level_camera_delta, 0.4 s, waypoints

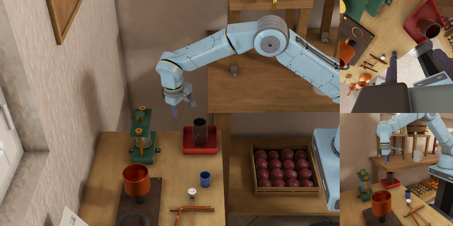R -38 992 1240, 3 100 -1, 61 -1 79, 72. Camera 1224, -4 62 78, 100 6 0

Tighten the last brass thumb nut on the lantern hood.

R526491498500437503500
